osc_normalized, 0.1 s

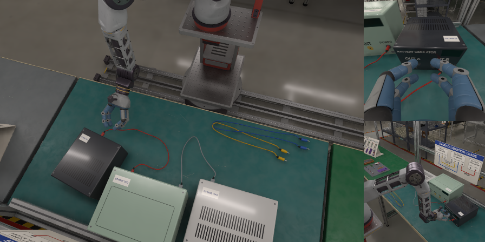R 765 -286 108, 86 -8 -51, -9 -100 0, 25, tips 18 -21 147, 18 21 147, -18 21 147, -18 -21 147. Base. Camera 1059 192 1092, -37 -17 -91, -31 95 -6

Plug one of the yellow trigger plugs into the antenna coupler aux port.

[-0.025, 0.140, 0.006, -0.001, -0.001, 0.065, 0.59, 0.000, 0.000, 0.000, 0.000, 0.000, 0.000, 0.000, 0.000, 0.000, 0.000, 0.000, 0.000, 0.000, 0.000, 0.000]
